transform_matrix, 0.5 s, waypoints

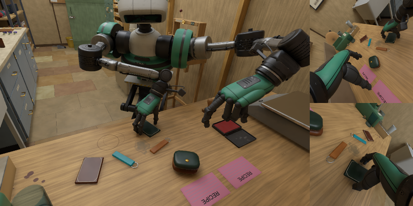R 441 143 14, 1 0 -100, 88 -47 1, 78, tips 15 0 125, 24 93 125, 6 93 125, -10 40 66, -21 39 60. L 556 400 199, 0 0 -100, -42 91 0, 96, tips 15 9 124, 24 -102 126, 6 -103 126, -10 -40 66, -22 -39 59. Camera 957 305 462, -82 -22 -52, -28 96 5
right matrix: 0.473 0.881 0.012 0.441 0.881 -0.473 -0.005 0.143 0.002 0.013 -1.000 0.014; gripper: 0.078; thumb: 0.015 0.000 0.125; index: 0.024 0.093 0.125; middle: 0.006 0.093 0.125; ring: -0.010 0.040 0.066; little: -0.021 0.039 0.060
left matrix: -0.905 -0.425 0.003 0.556 -0.425 0.905 0.003 0.400 -0.004 0.002 -1.000 0.199; gripper: 0.096; thumb: 0.015 0.009 0.124; index: 0.024 -0.102 0.126; middle: 0.006 -0.103 0.126; ring: -0.010 -0.040 0.066; little: -0.022 -0.039 0.059

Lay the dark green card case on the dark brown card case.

right matrix: 0.472 0.881 0.010 0.441 0.881 -0.472 -0.005 0.143 0.001 0.011 -1.000 0.013; gripper: 0.053; thumb: 0.015 0.005 0.124; index: 0.024 0.081 0.125; middle: 0.007 0.085 0.125; little: -0.021 0.039 0.059
left matrix: -0.905 -0.424 0.003 0.556 -0.424 0.905 0.003 0.400 -0.004 0.001 -1.000 0.200; thumb: 0.015 0.010 0.124; index: 0.024 -0.103 0.125; little: -0.021 -0.039 0.059
